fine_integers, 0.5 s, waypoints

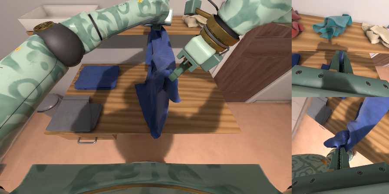R 352 -84 1212, 11 42 -90, 73 -65 -21, 3. L 707 -65 1226, 84 -16 -51, -19 -98 0, 7. Base. Head 0 54. Camera 118 0 1430, 58 0 -81, 0 -100 0
35158,-8446,121214,-25449,-10808,-3844,348,70659,-6520,122560,26415,-2570,15020,719,0,0,0,-7,9482

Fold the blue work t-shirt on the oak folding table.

35125,-2943,126388,-25271,-10821,-4317,51,70567,-338,129242,26639,-1569,15611,508,3,23,2,-7,9464
